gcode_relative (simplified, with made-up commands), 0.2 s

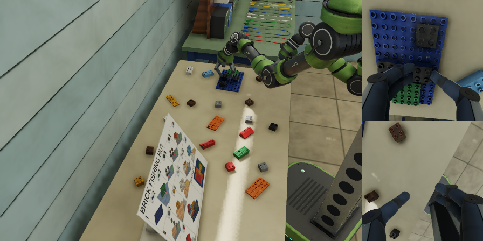R 400 -100 864, 0 0 -100, -49 -87 0, 46, tips 0 -32 145, 12 31 147, -12 31 147. L 682 22 772, -3 -3 -100, 86 51 -4, 25, tips 0 21 144, 12 -21 146, -12 -22 146. Base. Camera -234 1116 1724, 57 -47 -67, -66 -75 -4

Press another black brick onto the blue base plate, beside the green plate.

T1 G91 G1 X0.0 Y0.0 Z0.0 A0.0 B0.0 C0.0 S46.2
T2 G91 G1 X-0.3 Y0.5 Z-7.2 A0.0 B0.0 C0.0 S10.9
